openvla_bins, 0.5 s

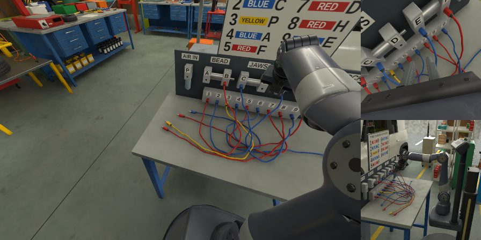R 379 -116 540, 38 25 89, 75 47 -46, 27. Base. Camera 531, 0 -69 -73

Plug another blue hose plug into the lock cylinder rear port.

198 166 102 128 178 183 62 128 128 128
